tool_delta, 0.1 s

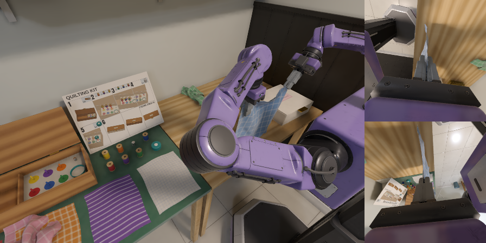R 436 404 663, -49 82 -31, 54 0 -84, 2. L 232 432 532, 12 99 8, -54 0 84, 6. Base. Camera 717, -1 67 74, 100 2 0

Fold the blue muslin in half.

R500500500500500500501 L500500500500500500497 B500500500
